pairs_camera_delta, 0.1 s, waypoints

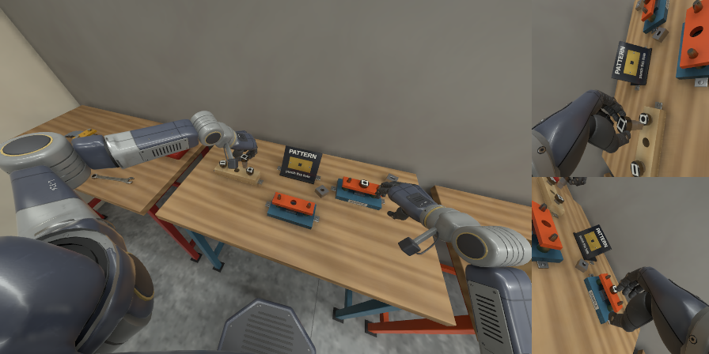R 363 83 540, 15 29 94, -32 -89 33, 42, tips 15 18 124, 21 75 126, 4 76 125, -12 76 122, -27 78 109. L -82 -77 682, -17 37 91, -87 37 -32, 26, tips 15 -26 124, 22 -67 125, 5 -68 125, -12 -62 122, -28 -63 109. Base. Camera 619, 0 -66 -75

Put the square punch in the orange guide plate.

R: position x=+0 y=+0 z=+0 grip=+1 thumb thumb_x=+0 thumb_y=-1 thumb_z=+0 index index_x=+0 index_y=+0 index_z=+0 middle middle_x=+0 middle_y=+0 middle_z=+0 ring ring_x=+0 ring_y=+0 ring_z=+0 little little_x=+0 little_y=-1 little_z=+0 | L: position x=+72 y=+38 z=-45 rotation rx=-0.5 ry=-2.8 rz=-3.1 grip=-14 thumb thumb_x=+1 thumb_y=-21 thumb_z=-6 index index_x=-1 index_y=+15 index_z=-5 middle middle_x=+0 middle_y=+8 middle_z=-3 little little_x=+0 little_y=-1 little_z=+0 | base forward=+0 left=+0 turn_left=+0.0
